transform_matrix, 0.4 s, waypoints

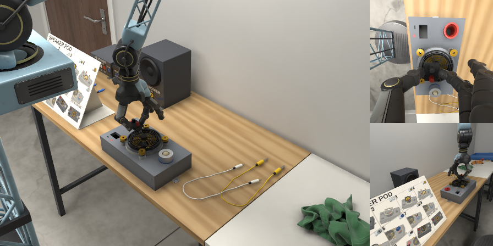R 429 51 171, 4 2 -100, 100 6 4, 30, tips 0 -27 176, 30 95 176, 0 26 178, -30 94 176. Base. Camera -168 -977 996, 51 64 -58, 78 -62 0
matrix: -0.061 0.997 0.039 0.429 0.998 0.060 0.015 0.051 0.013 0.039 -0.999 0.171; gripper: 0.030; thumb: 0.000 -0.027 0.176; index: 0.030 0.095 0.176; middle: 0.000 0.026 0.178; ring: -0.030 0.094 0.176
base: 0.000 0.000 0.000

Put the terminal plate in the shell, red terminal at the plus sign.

matrix: -0.093 0.995 0.040 0.400 0.996 0.092 0.020 0.139 0.016 0.042 -0.999 0.132; gripper: 0.016; thumb: 0.000 -0.014 0.171; middle: 0.000 0.004 0.170; ring: -0.030 0.095 0.176
